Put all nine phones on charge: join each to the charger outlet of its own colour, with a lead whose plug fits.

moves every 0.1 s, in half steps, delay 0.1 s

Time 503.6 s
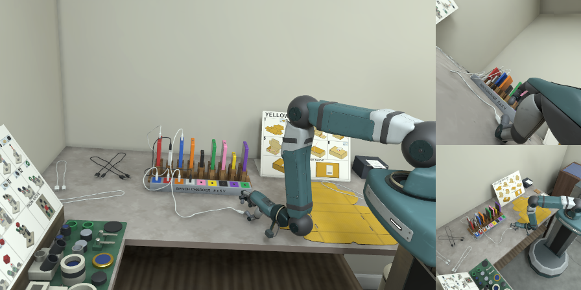C521 R541671539449567553457426551015t517526605i517568608m507543567e572570511

R507502489497500497500m499500505
R517502478492500494500
R521498473485500490500t500498501m500500502
R520492475477500486500
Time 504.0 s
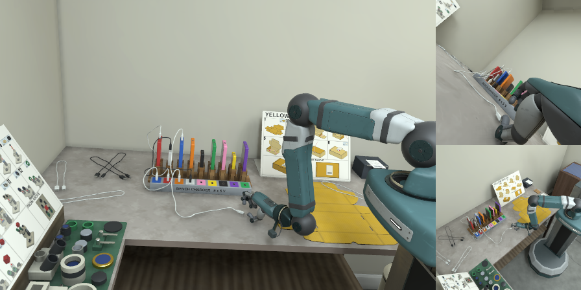C521 R544671535451571550454430555016t517525606i517569607m506543573e572568511

R514484483471502488500
R507480489467504489500t500501500
R500480506466508489500t500501500
R491482528466510491500
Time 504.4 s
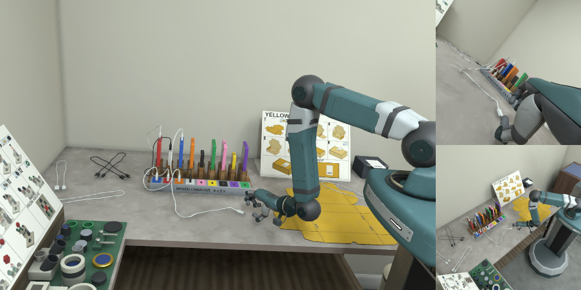C521 R546669532459585534450448570017t517524607i517569607m506543574e572555510

R486484537468512491500
R485484542468514491500
R487484541468514491500
R487484541468514491500
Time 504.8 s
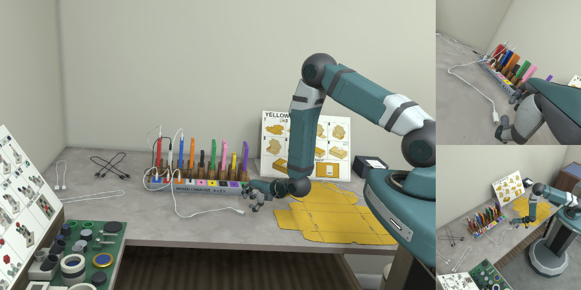C521 R544666539467593515455471584016t517525607i517569607m506543574e576539509

R487486541468516491500
R490486543470516490500
R494490529479512494500
R500494513
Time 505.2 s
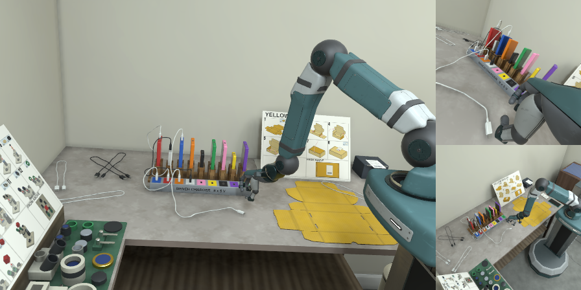C521 R541662547473596497464493593016t517525607i517569607m506543574e581530508

hold
hold
hold
hold
R499516490497510509500
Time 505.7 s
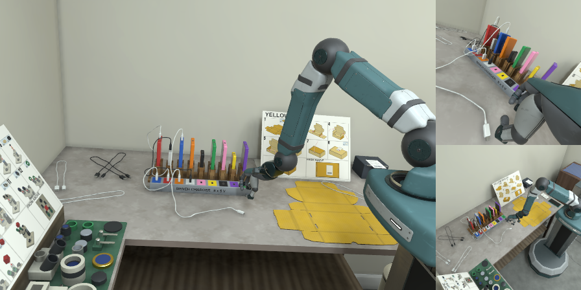C521 R541662548474596496465495594016t517525607i517569607m506543574e582528508

R497532482494518523500
R496538478495522526500
R498536478493522527500
R498536478493520527500
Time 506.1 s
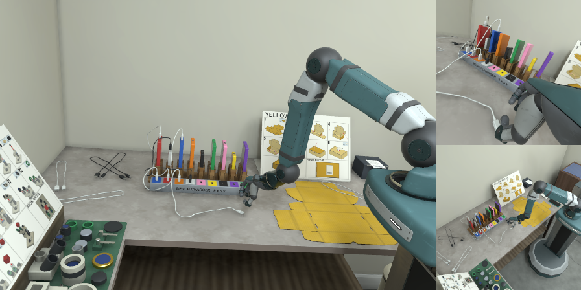C521 R540668544459591496479494598016t517525607i517569607m506543574e579535509

R498538480493518527500
R499536488495512518500
R500532494498506509500
R501522498
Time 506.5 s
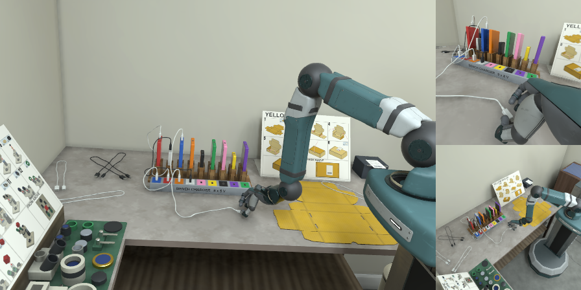C521 R539676541445583498491496600016t517525607i517569607m506543574e576546511

R500514500
hold
hold
Rt501505500i501496501
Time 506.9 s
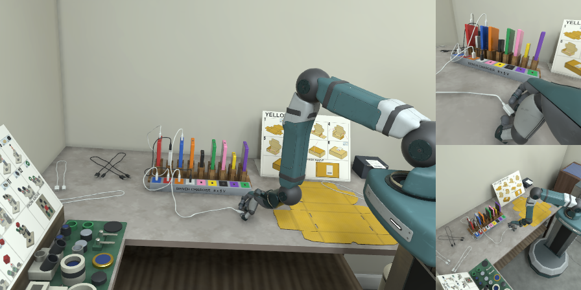C521 R539679541444583499491496600016t517525607i517569607m506543574e575550512

hold
Ri500495501
Ri500495500
Ri500494500
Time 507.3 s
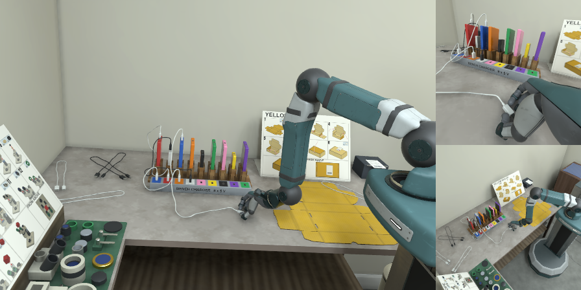C521 R539679541444583499491496600009t518529607i518565608m506543574e575550512

Rt500501500i501494500
Rt500502500i501494500
Rt500503500i501494500
Rt500504499i501494499
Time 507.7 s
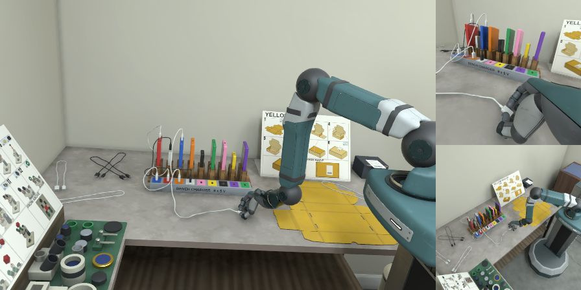C521 R539679541444583499491496600005t518531607i518559609m506543574e575550512

Rt500501499i500498498
Rt500503498i500497497m500500498
Rt501504497i501496496m500500497
Rm500500497
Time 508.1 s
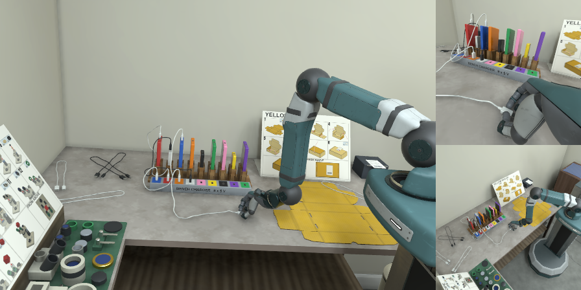C521 R539679541444583499491496600002t518532606i519557608m506543573e575550512

R500504500t500505498i501494498m500500497
Rm500500497
R500504500m500500497
Ri501493497m500500497
Rm500500497
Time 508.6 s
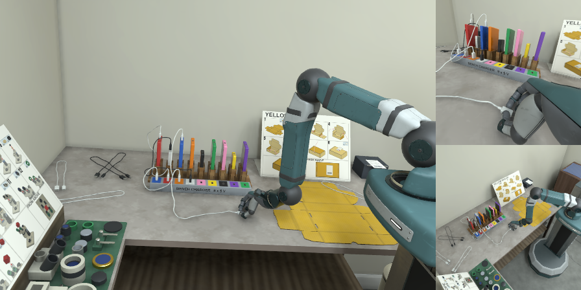C521 R539679541444583499491495600002t518533606i519557608m506543568e575550512

Rm500500497
R499504498499498498500
R499504496500490487500t500505497m500501497
R496502495504482478500
R494502493505478476500
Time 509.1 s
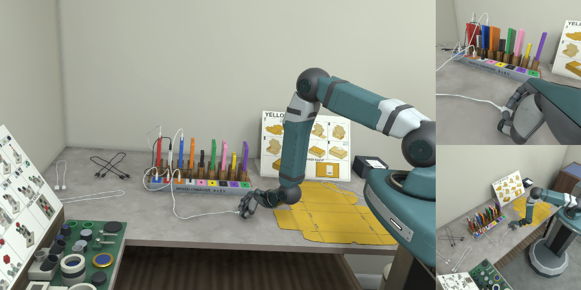C521 R539679541447585498488496599002t519533606i518557608m506544565e575549511

R494502495505476476500m500501499
R494502495507474475500
R494502495507474475500
R494502495508474477500
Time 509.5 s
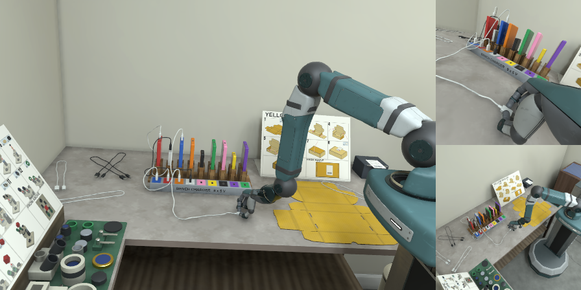C521 R539679540464593494471495595002t519533606i518557608m506545563e575545510

R496502495510472478500
R496502495510472478500
R494502495511472480500
R494502495511472482500
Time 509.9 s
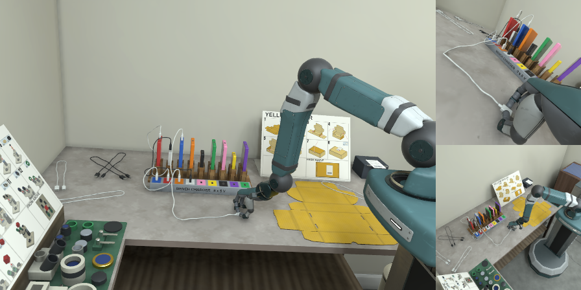C521 R539679539481598495451495587002t519533606i518557608m506545563e574542508

R496502495513472481500
R496502495514470483500
R496502495514470483500
R497502497516472485500
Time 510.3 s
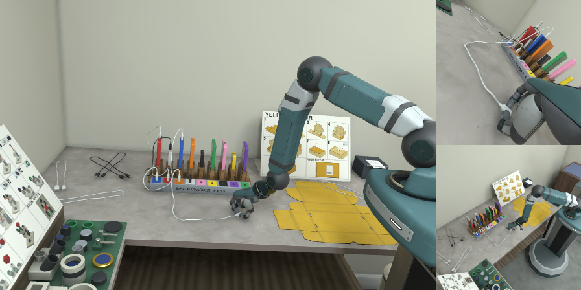C521 R538679538495600502433495574002t519533606i518557608m506545563e573541507

R497502497517472487500
R496502495517472487500
R496502495517472487500
R499502496519472488500
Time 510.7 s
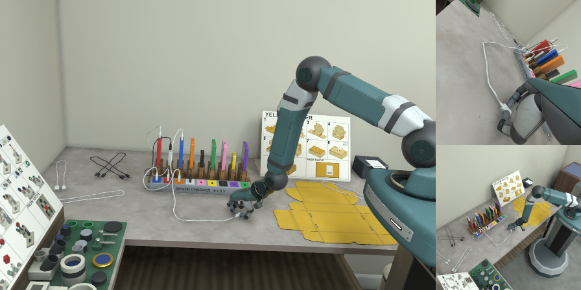C521 R538679538504599514419495558002t519533606i518557608m506545563e572541506

R499502496521472487500
R499502496522472489500
R499504496522474489500
R501504498522474491500t499505497i502492495
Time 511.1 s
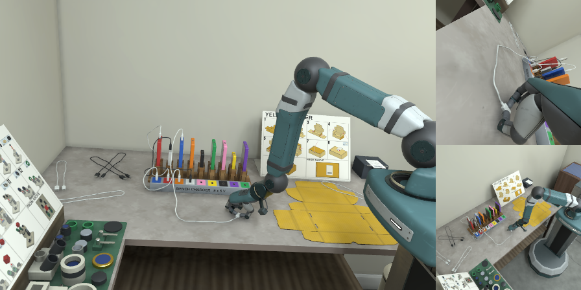C521 R538679538508595530408495539002t519533606i518557608m506545563e571542505

R501504498524474491500
R501504496525476493500
R501504496527476494500
R501504498527478494500
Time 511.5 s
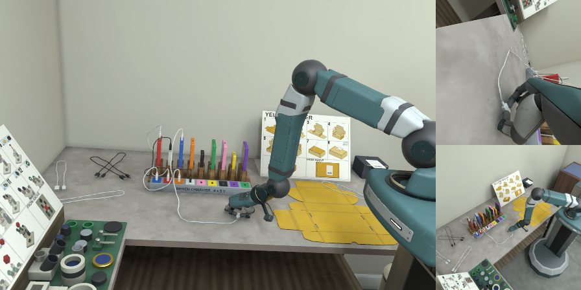C521 R538678538506587548402496521002t518534606i519557608m506545563e569544504

R503506497528480496500
R503506497530480497500
R503506497530480497500
R502506499530482497500
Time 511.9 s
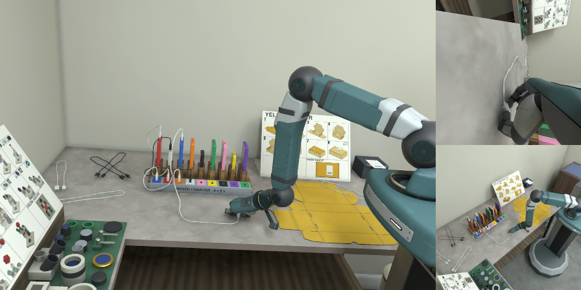C521 R537678538499575566400496504002t518534606i519557608m506545563e568549504

R502506499531484499500
R502504499521490500500
R502504499
hold
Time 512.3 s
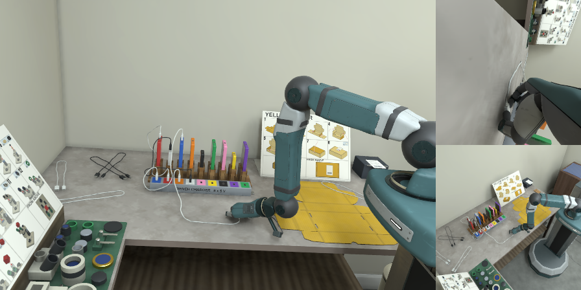C521 R537678538493560579400497493002t518534606i519557608m506545563e566555504

hold
Rt501507496i501490495
hold
R500496500498500499500t501508496
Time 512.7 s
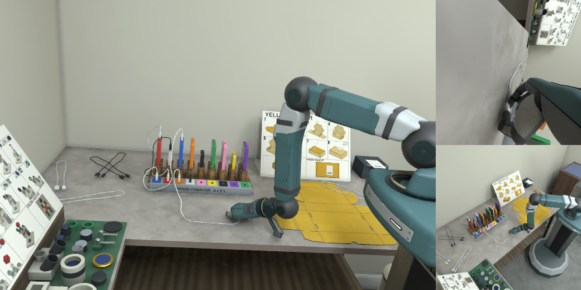C521 R537678538492560580400497493002t517534606i519558608m506545563e566555504

R501484502496502499500i502489494
R501462502487506500500t501506497i502490495
R499446502481510499500t500503498i501493497
R499450502479510500500i501494497
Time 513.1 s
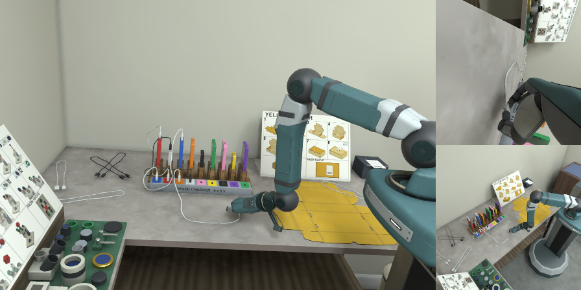C521 R537672538495565575400497496002t518533606i518557608m506545563e567549504

R500464500482510501500t500503498
R501470502482510501500
R499470502482512501500
R501470502482512501500
